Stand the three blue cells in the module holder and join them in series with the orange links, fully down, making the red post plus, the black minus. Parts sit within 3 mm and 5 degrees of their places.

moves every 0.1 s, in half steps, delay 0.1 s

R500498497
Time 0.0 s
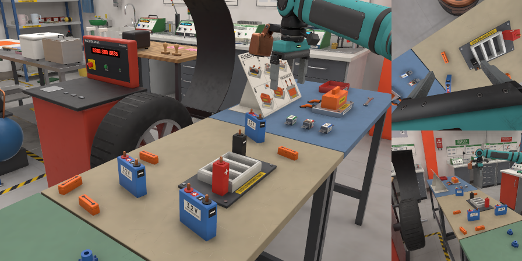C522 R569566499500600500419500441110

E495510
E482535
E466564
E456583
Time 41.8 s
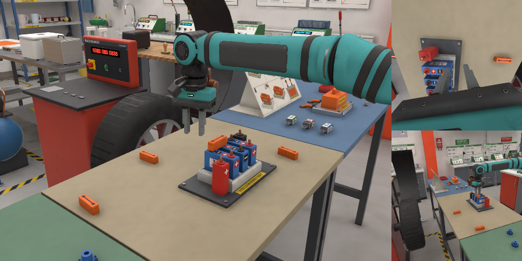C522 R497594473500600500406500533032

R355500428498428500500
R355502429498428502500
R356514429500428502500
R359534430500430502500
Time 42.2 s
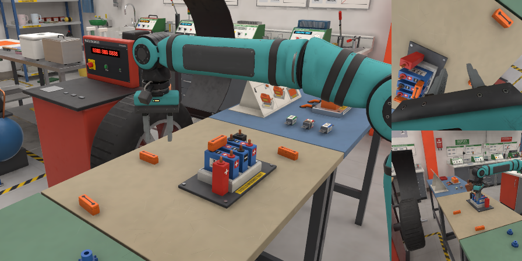C522 R471595460501600500401501488046

R364558432500432502500
R370582437498434501500
R379594440497438501500
R388600446499444502500
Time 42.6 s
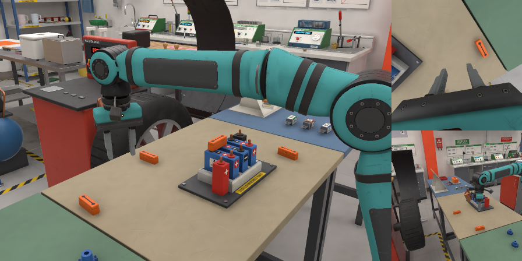C522 R448604449501600500413501451046

R406588454499454502500
R432566465500466503500
R458540478499478502500
hold
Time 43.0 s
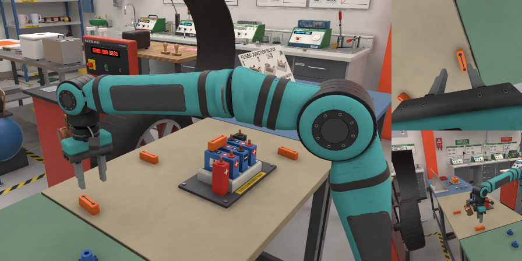C522 R433618442501600500428501431046

hold
hold
hold
hold
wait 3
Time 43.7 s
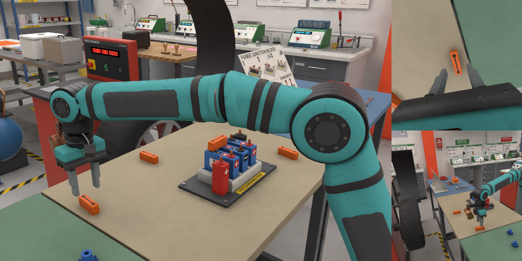C522 R432620441500600500430500429046

R504512501
R506530500
R506550500
R503558500
R503552500
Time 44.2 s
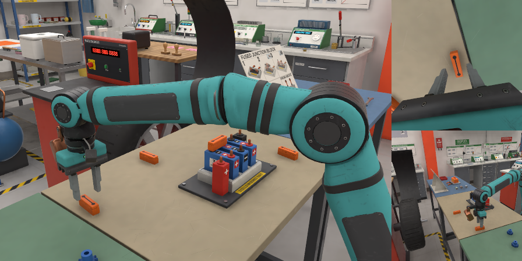C522 R432625441500600500430500429046

R501538499
R503522500
R501510499501500501460
R503502500501500501460
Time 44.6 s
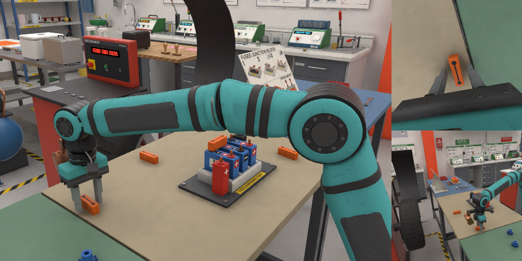C522 R432632441500600500430500429046

R503498500500500500460
R503496500500500500474
hold
hold
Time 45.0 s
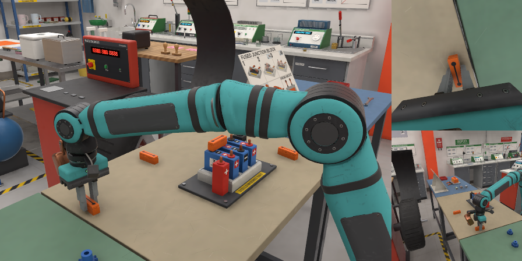C522 R432632441500600500430500429019

R503494500
R506482500500502500500
R516464502500506500500
R541432507500518500500
R572402515500532500500
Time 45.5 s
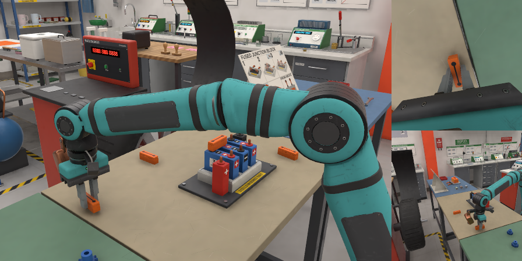C522 R434628441500600500427500431019

R602380523500546500500
R624374528500556500500
R637378530500562500500
R649386534500568500500
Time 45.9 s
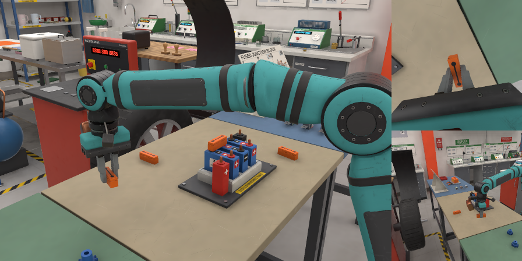C522 R452609446500600500411500455019

R657406535500572500500
R666430537501576498500
R672458538501578498500
R674480539500580498500
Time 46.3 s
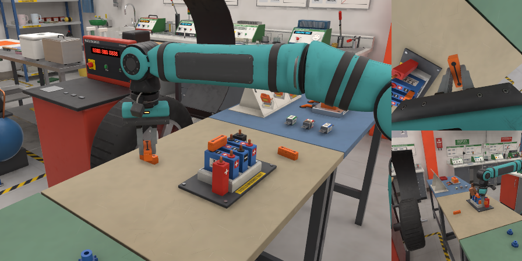C522 R477596452499600500400499495019

R676492539500580498500
R673498539500580498500
R667502537502576498500
R654508534501570498500
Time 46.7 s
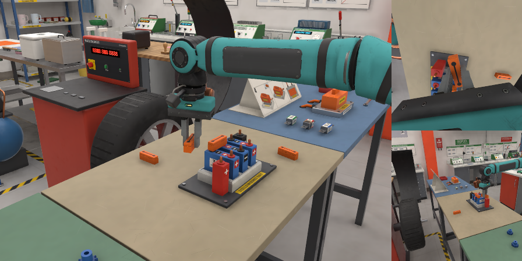C522 R505596458499600500408499539019

R622518527501554497500
R586524520501538497500
R547522510502522499500
hold
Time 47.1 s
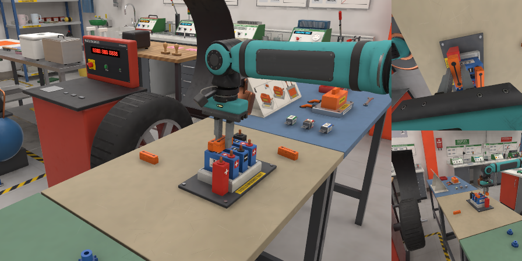C522 R522599462500600500421500561019

R508502501500504500500
hold
hold
R502498499
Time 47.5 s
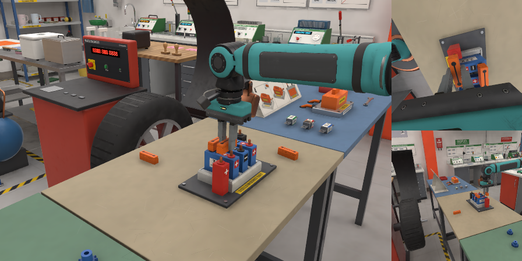C522 R522600462500600500422500562019

hold
hold
R500498497
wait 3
R502506499
R502514499
R502520499
R502522499
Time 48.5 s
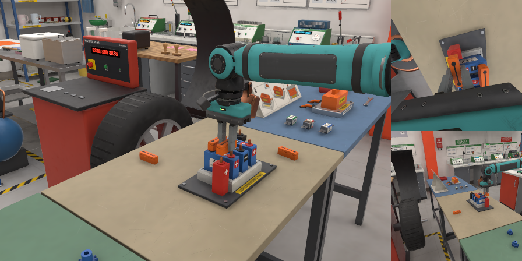C522 R522601462500600500422500562019

R502522499
R502522499
R502520499
R502518499
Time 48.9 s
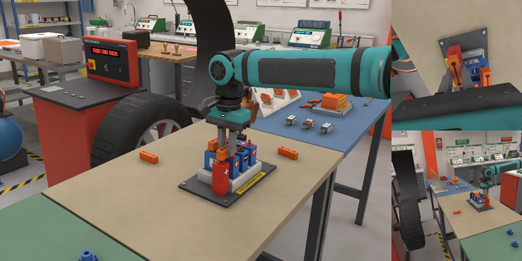C522 R522605462500600500422500562019

R502512499
hold
hold
R502504499500500500513
hold
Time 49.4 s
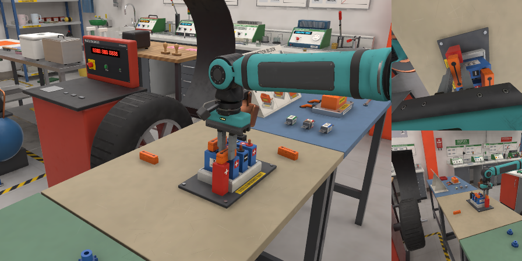C522 R522607462500600500422500562019

hold
hold
R502494499
R502484499
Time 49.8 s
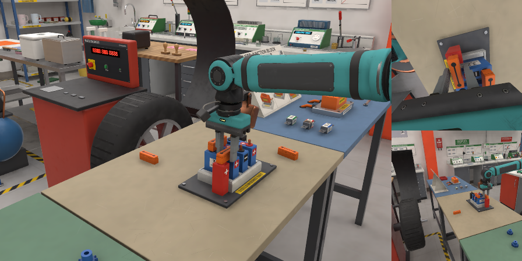C522 R522607462500600500422500562032

R500468500
R498444501500496500500
R492428506500492500500
R472434522500478500500
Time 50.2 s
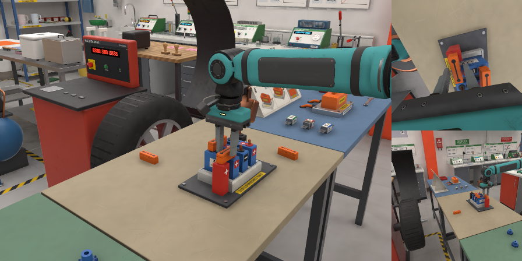C522 R522600463500600500421500561032

R446450541500460500500
R415472567500436500500
R391488586500418500514
R375496598500406500500
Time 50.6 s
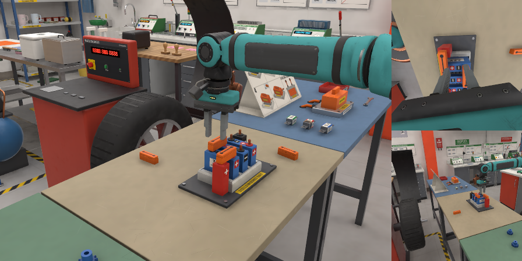C522 R510594472500600500406500535033

R368504603500400500500
R368518604500400500500
R370538604500400502500
R375566602500404502500
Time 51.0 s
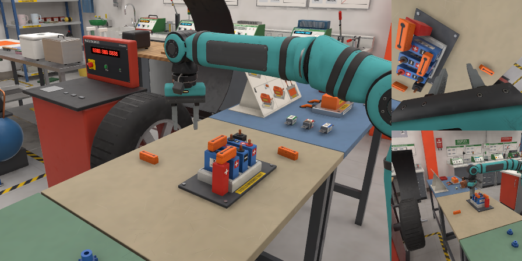C522 R491595487501600500401501487046

R380588595500410502500
R387602589501416503500
R398604581501422503500
R422586563502438501500
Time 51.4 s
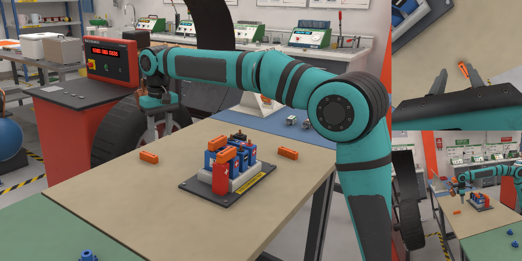C522 R472609502500600500420500440046

R445562543502456501500
R470532524
R488512511
hold
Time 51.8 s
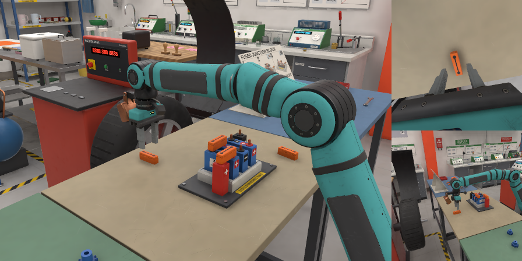C522 R462619510500600500437500422046

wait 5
R503496500
hold
hold
R503514500
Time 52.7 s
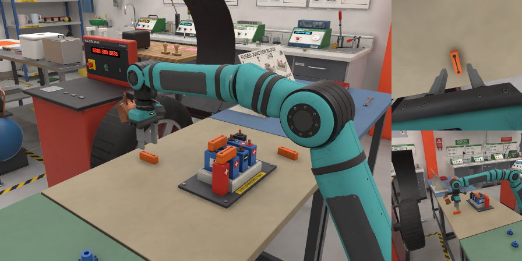C522 R462620510500600500437500422046

R503532500
R503552500
R501558502
R502552499
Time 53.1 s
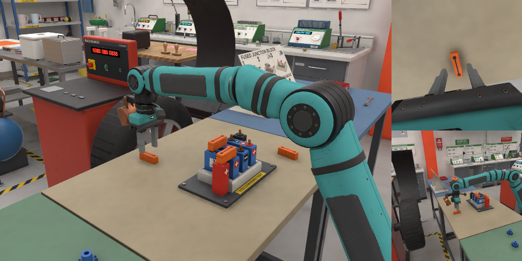C522 R462625510500600500437500422046

R502538499
R502520499
R502508499500498500460
R503500500500498500460
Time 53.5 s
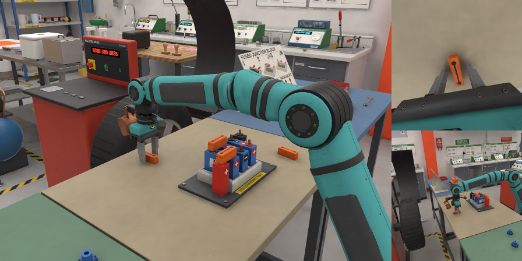C522 R462632510500600500437500422045

R503498500500500500466
hold
R502496499
R506484498500502500500
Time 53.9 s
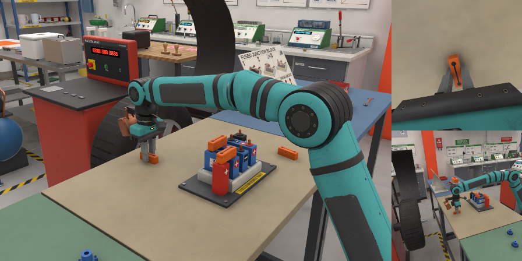C522 R462632510500600500437500422019

R513468497500506500500
R537436495500522500500
R563408492500538500500
R595388487500558500500
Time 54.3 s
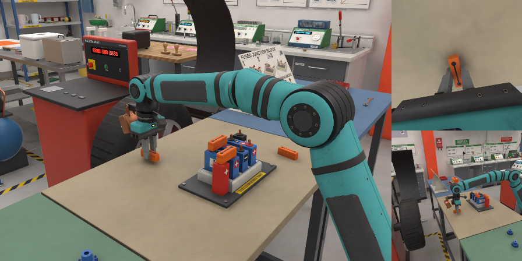C522 R465627510500600500432500426019

R616378484500572500500
R631378484500580500500
R636382482500586500500
R645394482500590500500
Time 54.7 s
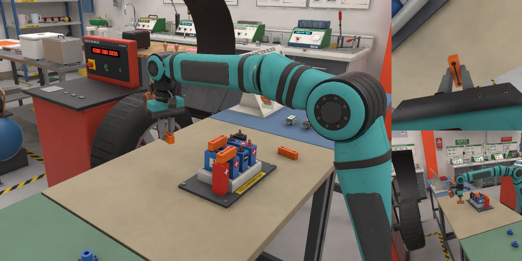C522 R483608508500600500409500458019

R654410480500596500500
R659436479500600500500
R661466479500600498500
R653496480500596498500
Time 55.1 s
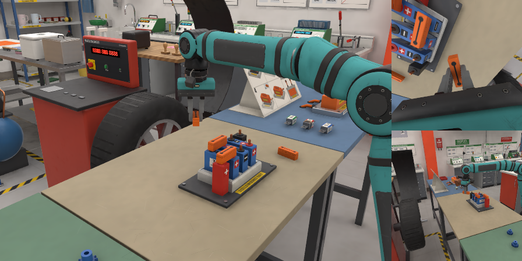C522 R508594505499600500401499511019

R639520482500588498500
R609534485499570498500
R577536490499548498500
R544526495499526498500
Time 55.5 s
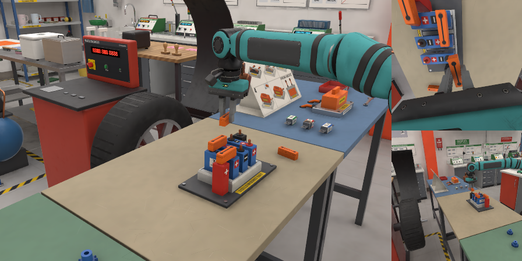C522 R529597502499600500417499555019

hold
hold
hold
hold
